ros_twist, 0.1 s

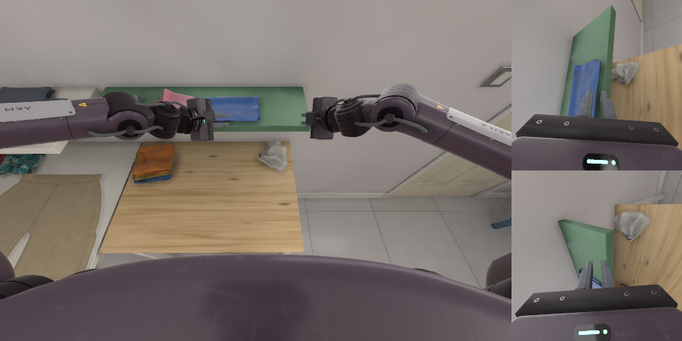R 589 -162 405, 70 26 -66, -69 1 -72, 14. L 579 103 410, 62 -53 -58, -69 -3 -72, 14. Base. Head 0 58. Camera 126 2 836, 53 0 -85, 0 -100 0

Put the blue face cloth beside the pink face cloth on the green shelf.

right_twist: {linear: {x: -0.021, y: -0.018, z: -0.016}, angular: {x: 0.16, y: 0.16, z: -0.04}}
right_gripper: {position: 0.032}
left_twist: {linear: {x: 0.006, y: -0.011, z: 0.012}, angular: {x: -0.08, y: 0.20, z: 0.31}}
left_gripper: {position: 0.042}
cmd_vel: {linear: {x: 0.000, y: 0.000}, angular: {z: 0.00}}
head: {pan: 0.00, tilt: 0.00}
